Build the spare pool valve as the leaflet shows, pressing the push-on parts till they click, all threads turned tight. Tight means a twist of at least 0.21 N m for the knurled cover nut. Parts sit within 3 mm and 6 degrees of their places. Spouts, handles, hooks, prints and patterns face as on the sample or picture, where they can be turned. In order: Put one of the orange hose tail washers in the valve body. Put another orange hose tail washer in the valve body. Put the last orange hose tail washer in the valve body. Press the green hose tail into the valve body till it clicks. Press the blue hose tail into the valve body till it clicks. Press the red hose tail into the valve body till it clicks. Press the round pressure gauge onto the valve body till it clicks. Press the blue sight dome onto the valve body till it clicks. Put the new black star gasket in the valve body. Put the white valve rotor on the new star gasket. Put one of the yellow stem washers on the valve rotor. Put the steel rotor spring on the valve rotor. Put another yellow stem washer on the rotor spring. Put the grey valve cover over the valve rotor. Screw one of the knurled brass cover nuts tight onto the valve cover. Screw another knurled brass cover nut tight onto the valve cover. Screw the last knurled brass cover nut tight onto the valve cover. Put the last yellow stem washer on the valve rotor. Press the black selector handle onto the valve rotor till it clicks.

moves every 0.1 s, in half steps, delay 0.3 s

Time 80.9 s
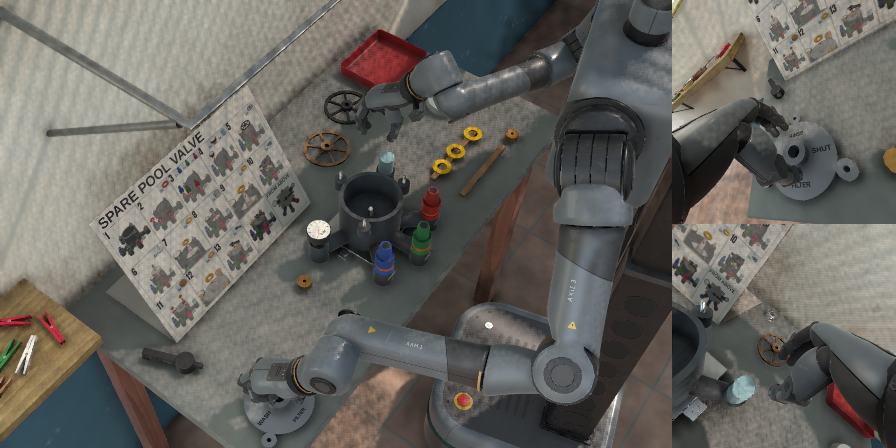C553 R521821552497600497411499546041t517518624i526576625m506575625r487540566e627788578 L472839410500600500596500471062t517492623i527414625m506414625r487460567e582773390

Rt500477497i502519497m500481459
Rm500492477
Rm500497492
Rm500500496
hold
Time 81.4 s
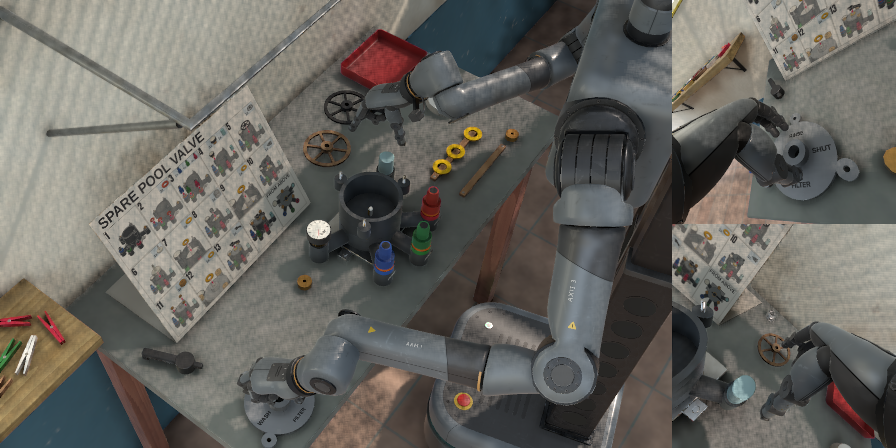C553 R521821552497600497411499546067t517490623i529603625m506544581r487540566e627788578 L472839410500600500596500471062t517492623i527414625m506414625r487460567e582773390

R497500510500498500500t500505502i499495501e499494514
R490500527500494500500t500511502i499489501
R482508551500488500500t500511501i499490500
R477520571502484498500t500510500i499493498
R474528582502482498500t500511500i499493499
